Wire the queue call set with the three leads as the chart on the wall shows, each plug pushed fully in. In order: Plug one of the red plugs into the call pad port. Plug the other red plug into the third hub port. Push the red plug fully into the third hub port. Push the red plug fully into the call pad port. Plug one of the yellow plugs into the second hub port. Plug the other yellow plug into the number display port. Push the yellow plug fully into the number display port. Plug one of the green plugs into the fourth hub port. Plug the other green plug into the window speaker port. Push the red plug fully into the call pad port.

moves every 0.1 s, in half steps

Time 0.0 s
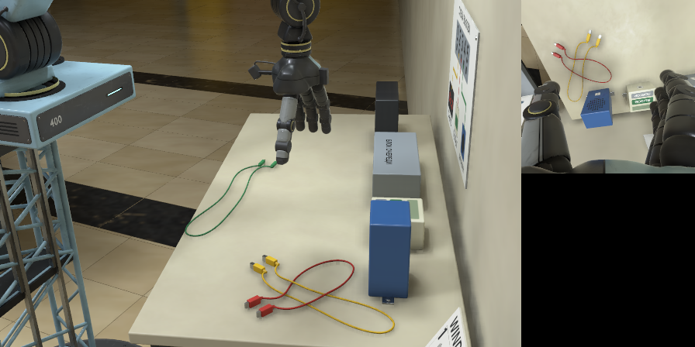C524 R515624575501600500540500592152t500408676i530590678m500590678r470590678e437470563

hold
B500500502
B500500506
B500500512
B500500518
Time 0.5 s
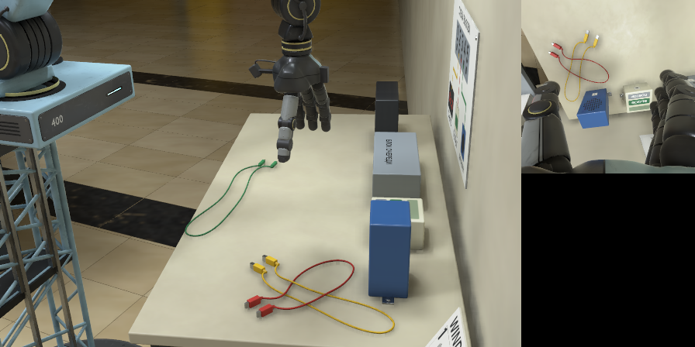C524 R515624579501600500538500593152t500408676i530590678m500590678r470590678e438470564

B499500524
R499500502 B499500530
B499500535
B499500540
R502500501 B499500546
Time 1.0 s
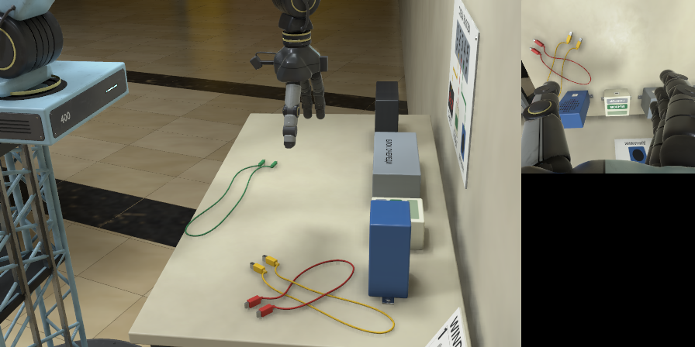C524 R516624600501600500526500597152t500408676i530590678m500590678r470590678e441470574

B499500551
B499500555
B499500559
B499500563
R499500502 B499500567
